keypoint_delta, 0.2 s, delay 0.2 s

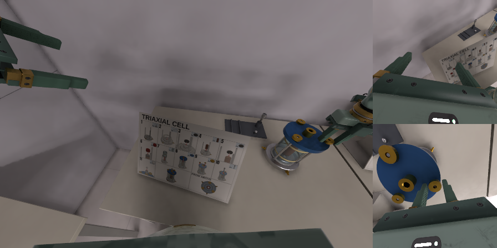R 534 381 271, 0 100 -1, 95 -1 -30, 36. L -246 100 263, 42 57 71, 62 40 -68, 110. Base. Camera 1446, 0 73 68, 100 0 0

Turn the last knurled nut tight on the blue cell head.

R500500500534500477465501521 L500500500
